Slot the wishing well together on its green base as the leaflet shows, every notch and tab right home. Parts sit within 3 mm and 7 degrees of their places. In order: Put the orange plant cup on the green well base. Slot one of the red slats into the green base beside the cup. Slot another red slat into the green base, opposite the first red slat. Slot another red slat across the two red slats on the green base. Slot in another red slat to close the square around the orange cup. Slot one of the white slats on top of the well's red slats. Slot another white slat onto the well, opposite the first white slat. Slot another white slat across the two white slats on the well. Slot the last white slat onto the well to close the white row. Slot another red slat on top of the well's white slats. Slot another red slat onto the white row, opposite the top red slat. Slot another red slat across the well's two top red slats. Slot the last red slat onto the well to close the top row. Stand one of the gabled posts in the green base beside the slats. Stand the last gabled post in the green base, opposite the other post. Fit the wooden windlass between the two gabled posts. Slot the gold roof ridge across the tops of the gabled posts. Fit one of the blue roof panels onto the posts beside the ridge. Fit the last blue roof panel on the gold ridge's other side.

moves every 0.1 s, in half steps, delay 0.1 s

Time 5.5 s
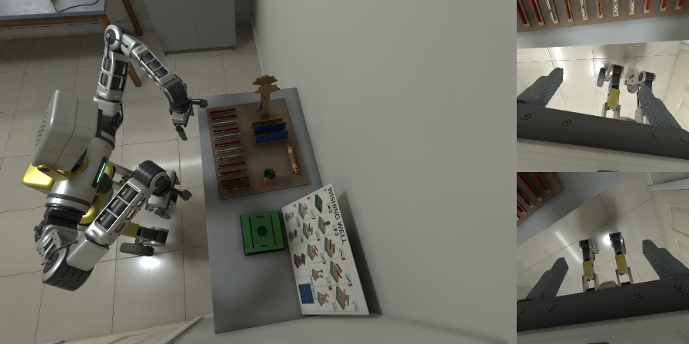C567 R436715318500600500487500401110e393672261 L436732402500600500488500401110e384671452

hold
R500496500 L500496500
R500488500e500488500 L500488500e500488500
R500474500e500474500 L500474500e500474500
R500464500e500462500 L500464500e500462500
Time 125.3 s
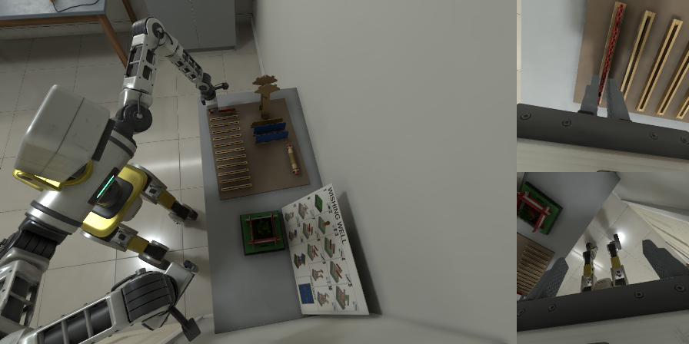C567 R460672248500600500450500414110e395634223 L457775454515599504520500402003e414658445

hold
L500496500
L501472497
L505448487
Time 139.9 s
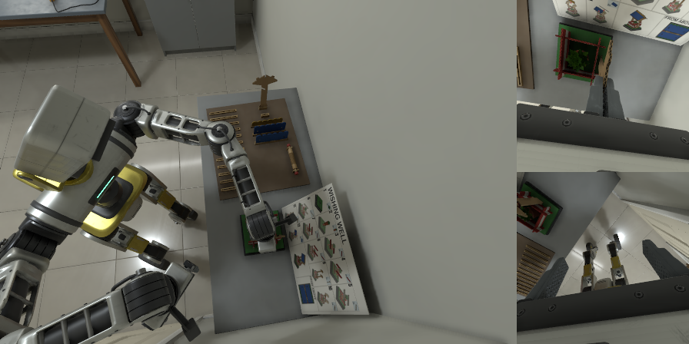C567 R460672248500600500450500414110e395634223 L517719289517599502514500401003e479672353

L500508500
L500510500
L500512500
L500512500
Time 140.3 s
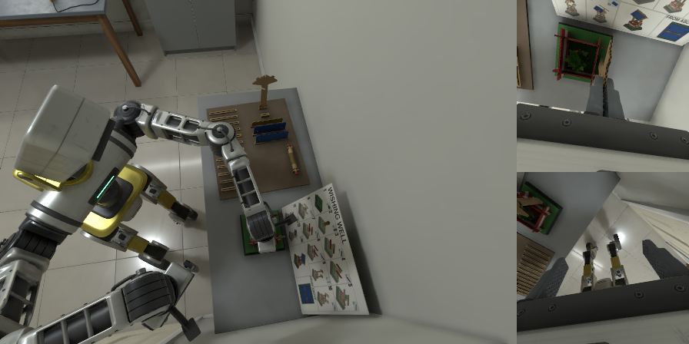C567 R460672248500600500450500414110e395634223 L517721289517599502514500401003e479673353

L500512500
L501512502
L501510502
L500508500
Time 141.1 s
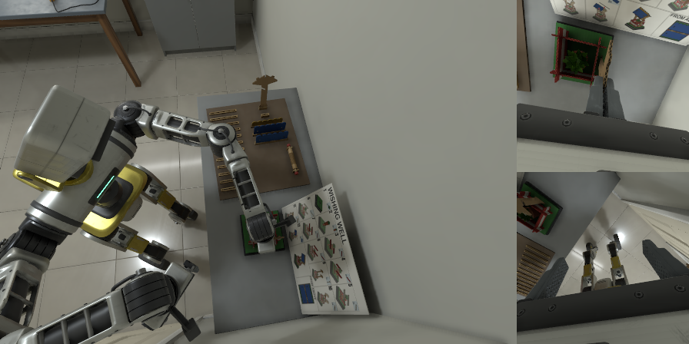C567 R460672248500600500450500414110e395634223 L517725289517599502514500401003e479675354

L500502500500500500510
L500502500500500500505
L500486500e499484498
L500456500
L499430512
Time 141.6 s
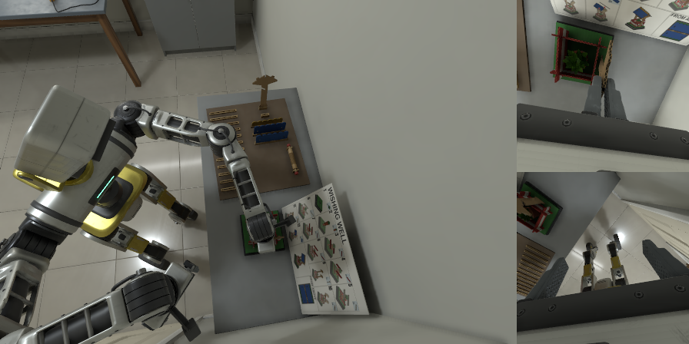C567 R460672248500600500450500414110e395634223 L517724289517599502514500401006e479674354

L500418536
L501432566
L501464593500498500500
L500490609e508500612
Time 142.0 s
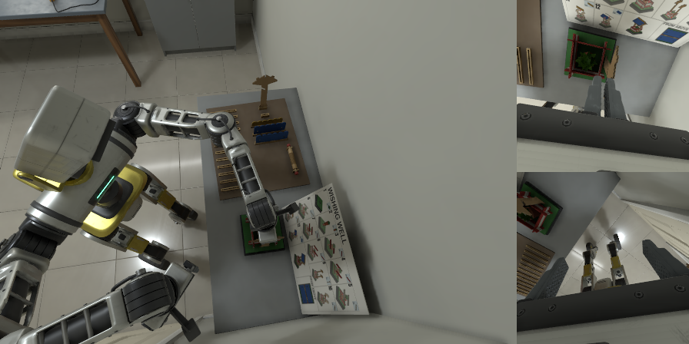C567 R460672248500600500450500414110e395634223 L517709296517599502514500401006e480666361

L500500614498498501500e499500616
L498502614
L498502614
L500500614500498500500
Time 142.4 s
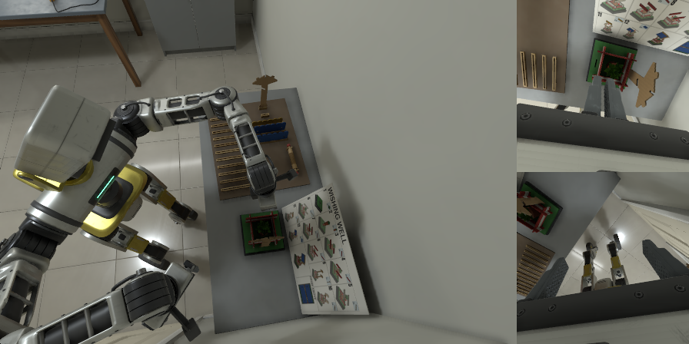C567 R460672248500600500450500414110e395634223 L516708320517599501515499401006e480667385

L500502614
L500502614
L500500614
L498500614500498500500e453506581
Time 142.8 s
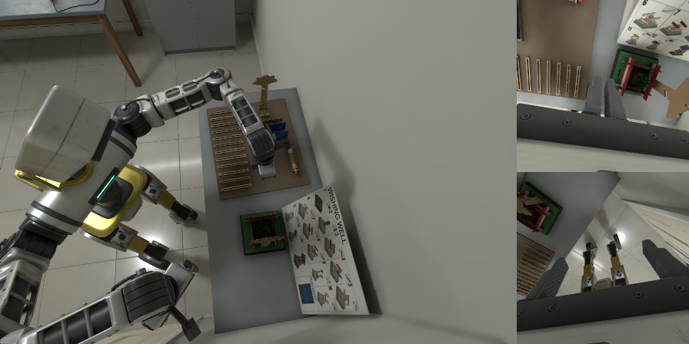C567 R460672248500600500450500414110e395634223 L516708345518598501516498401006e474670406

L498500614
L499500612
L499502612
L500502614500498500500
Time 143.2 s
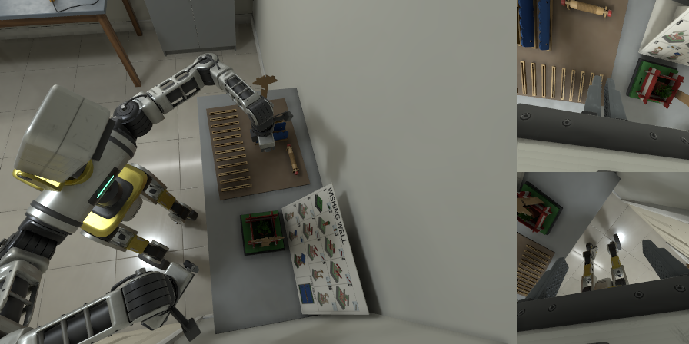C567 R460672248500600500450500414110e395634223 L516708369518598501517498401006e462672423

L500500614
L500500614
L500500614500498500500
L500500614
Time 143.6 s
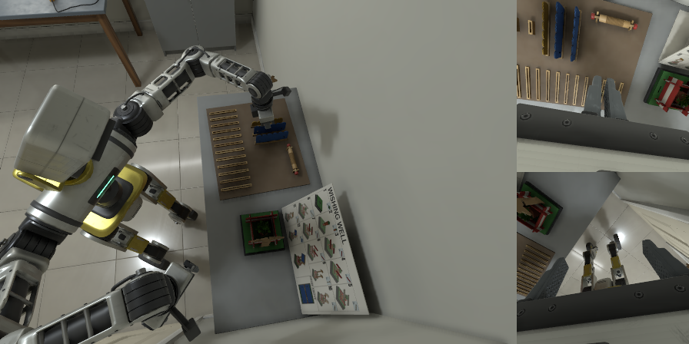C567 R460672248500600500450500414110e395634223 L516708393518598500517497402006e451675434

L500500614
L500502614500498500500
L499502612
L499500612500498500500
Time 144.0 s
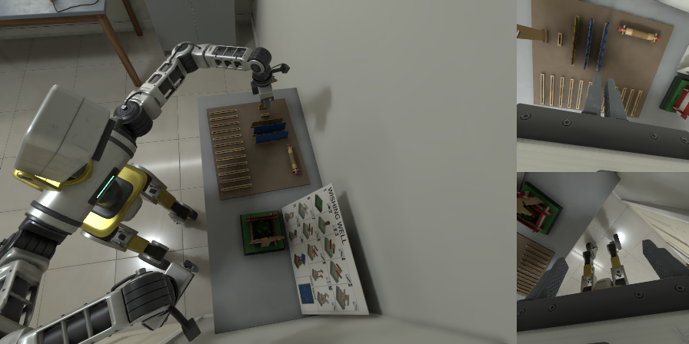C567 R460672248500600500450500414110e395634223 L516708418518598500519497402006e441677440

L500500614
L498500614
L500500614500498500500
L500510609
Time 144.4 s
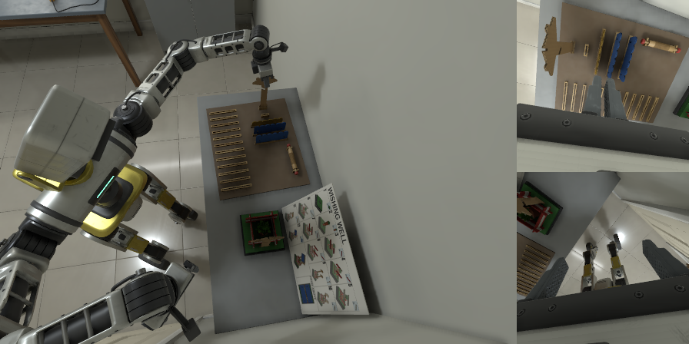C567 R460672248500600500450500414110e395634223 L516708442518598499519496402006e438677441

L501526602
L501540580
L502548544
L501540515
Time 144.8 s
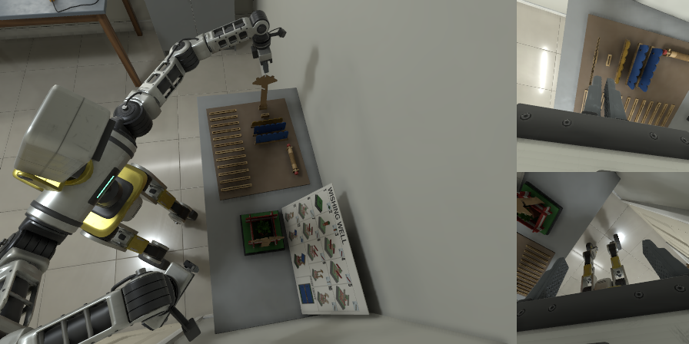C567 R460672248500600500450500414110e395634223 L515713464517598499520495402006e440677440

L500520504
hold
hold
L502500499499500498518
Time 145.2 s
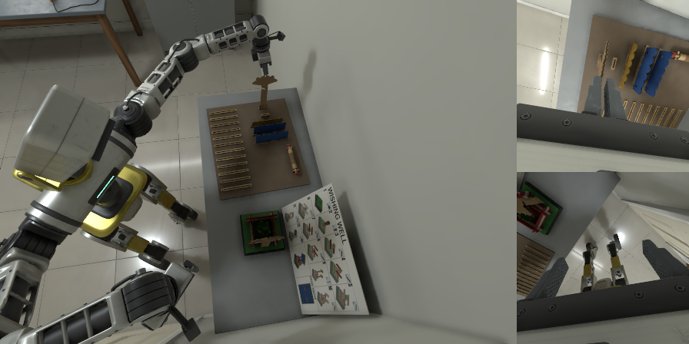C567 R460672248500600500450500414110e395634223 L515718466518598500520496402006e439677440

hold
hold
hold
L500502500
L500520500500498500500
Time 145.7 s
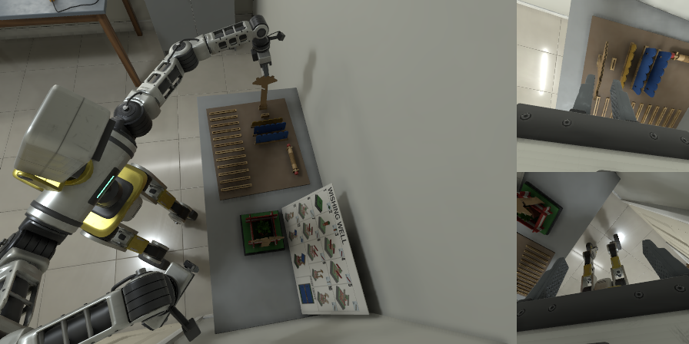C567 R460672248500600500450500414110e395634223 L516719466518598499520495402024e439677441

L501540502498496501500
L504546503
L507538501
L504522500
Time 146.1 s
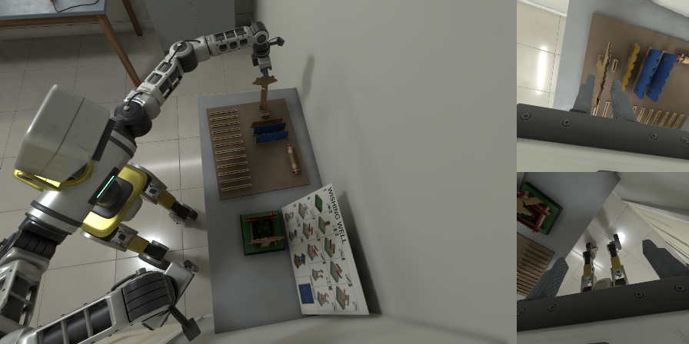C567 R460672248500600500450500414110e395634223 L516726466518598499522495403024e439677441

hold
hold
hold
L500500500500500500475
hold
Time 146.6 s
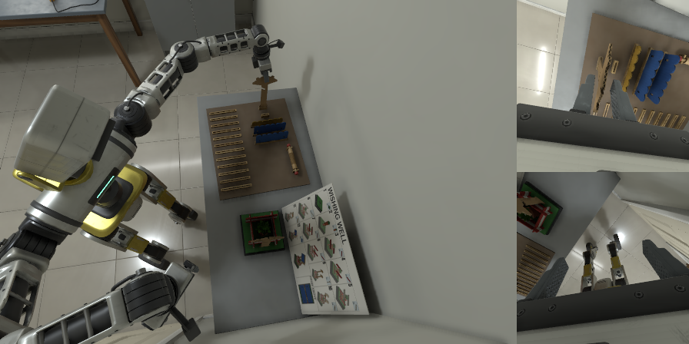C567 R460672248500600500450500414110e395634223 L516728466518598499522495403024e439678441

hold
hold
L500494500
L500470500
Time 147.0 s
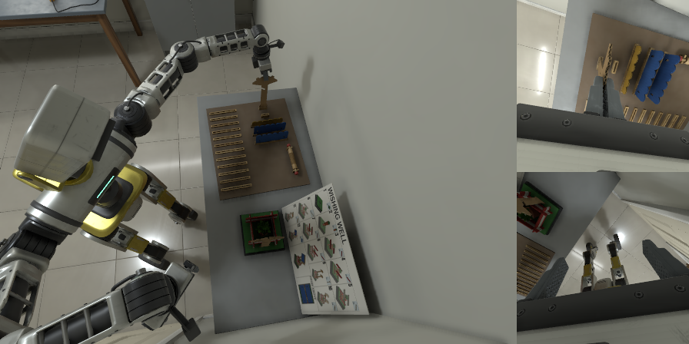C567 R460672248500600500450500414110e395634223 L516728466518598499522495403003e439678441

L500440500
L499414494
L499404480
L499424445
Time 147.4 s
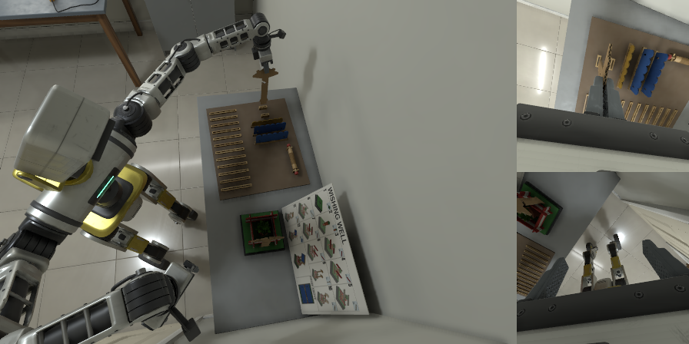C567 R460672248500600500450500414110e395634223 L516714465518598499522494403003e441677440

L497454412503500501500
L496476393503502501500
L497486385
L496492384498502501500
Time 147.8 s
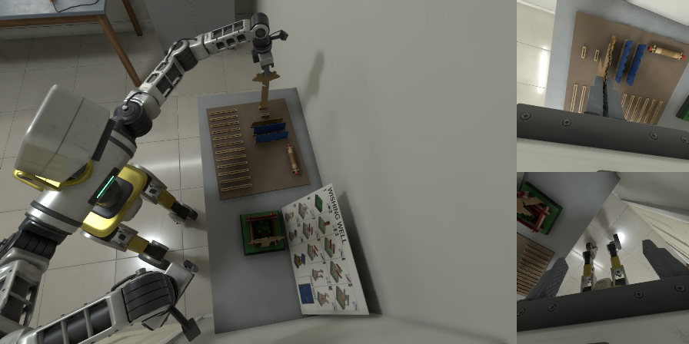C567 R460672248500600500450500414110e395634223 L516704447518598500521496402003e439676441

L496494384498502501500
L496494384
L498492383501502502500
L498492383
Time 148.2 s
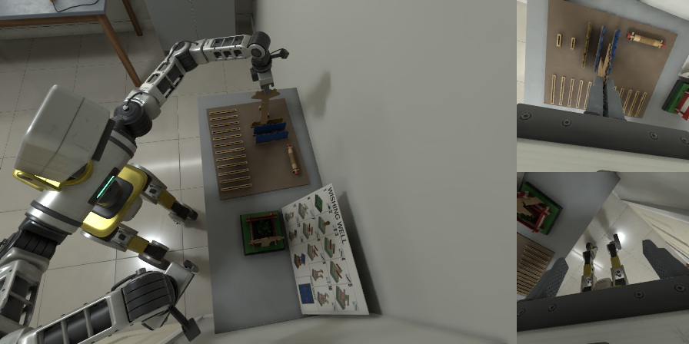C567 R460672248500600500450500414110e395634223 L515702422518598500520497402003e440676440

L496492384
L495492386500502500500
L497490385500504500500e546490466
L497490385e549486460
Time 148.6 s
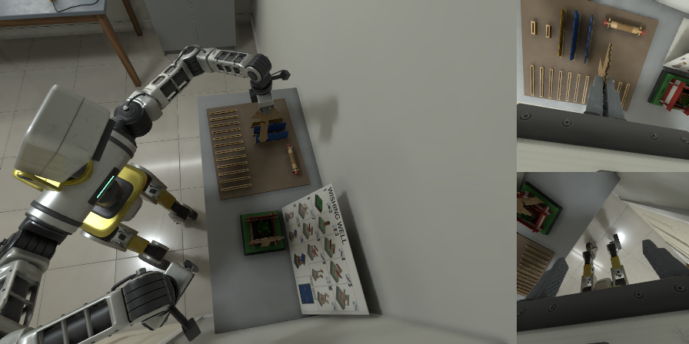C567 R460672248500600500450500414110e395634223 L515701397518598501519498402003e449676435

L497492385500502500500e553486454
L498492387e556488446
L498490387501502502500
L496490388
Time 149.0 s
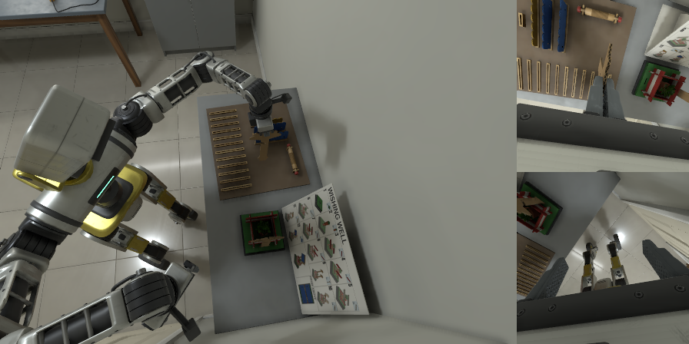C567 R460672248500600500450500414110e395634223 L514698373518598501518498402003e461673425

L497490385500502500500
L497492385e546476422
L498492387500502500500e537466421
L498490387500502500500e534468414
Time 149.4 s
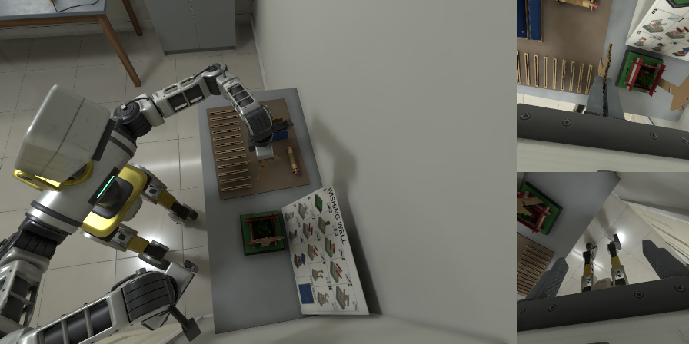C567 R460672248500600500450500414110e395634223 L514697348517598502517499401003e472669409

L496492388500502500500e526468413
L497502394500502500500e519472417
L496518406e516488423
L498544436499502498500
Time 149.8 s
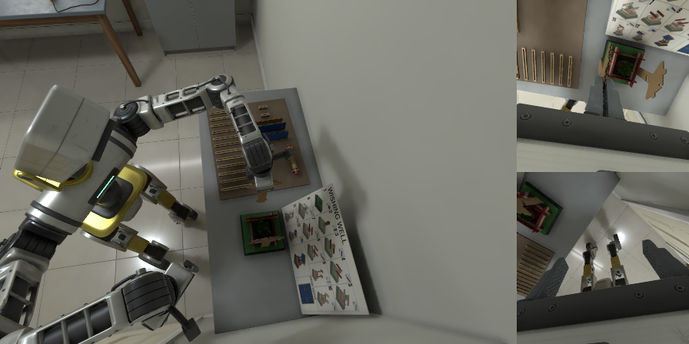C567 R460672248500600500450500414110e395634223 L513696325517599503515500401003e478662390

L500566469
L502574490
L499572498
L500564500
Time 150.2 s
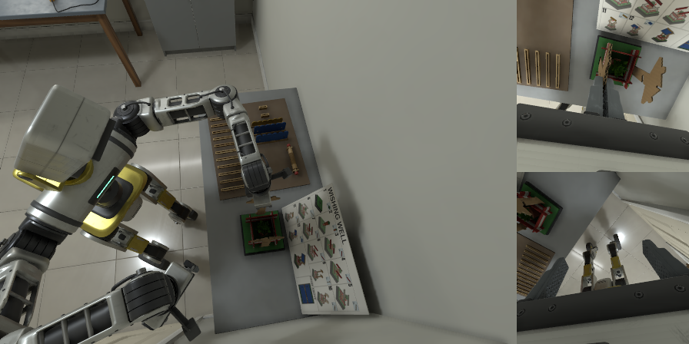C567 R460672249500600500450500414110e395634223 L513710319518598502515500401003e480667384

L500554500
L501532502
hold
hold
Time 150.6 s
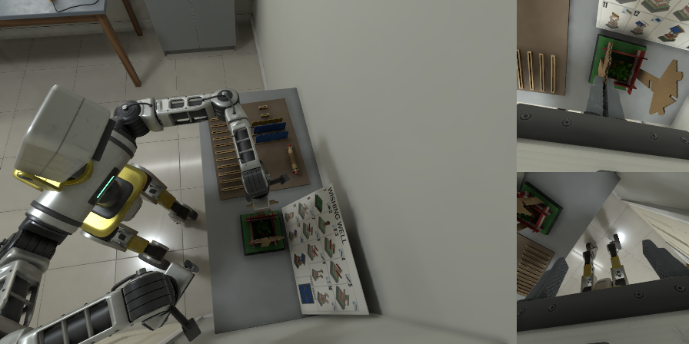C567 R460672248500600500450500414110e395634223 L513719319517598502515500401003e481673385

hold
hold
L502498499501500502500
L504496500
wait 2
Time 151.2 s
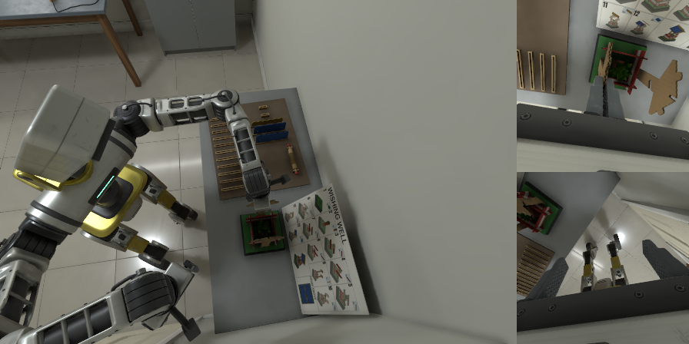C567 R460672248500600500450500414110e395634223 L513719319517599502515500401003e481672385

hold
L500502500
L501506502
L501510502
L501512502
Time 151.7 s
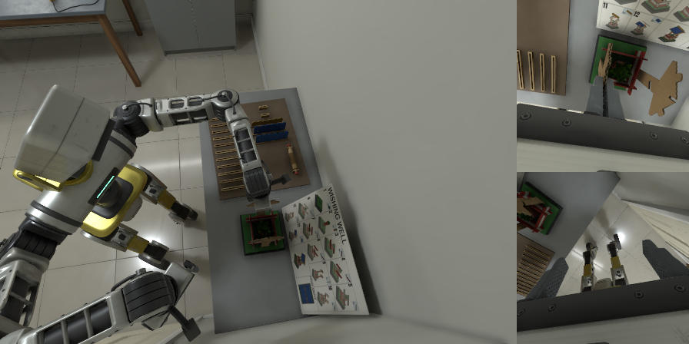C567 R460672248500600500450500414110e395634223 L514719319517599502515500401003e481673385

L500512500
L500512500e500498500
L500512500
L500512500
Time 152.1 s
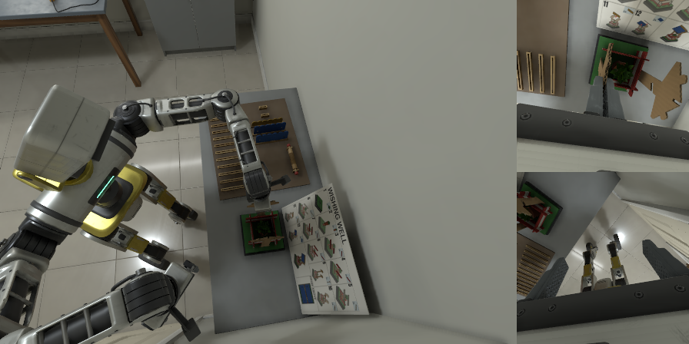C567 R460672248500600500450500414110e395634223 L514722319517599502515500401003e481673385

L500510500
L500510500
L500512500
L502512499
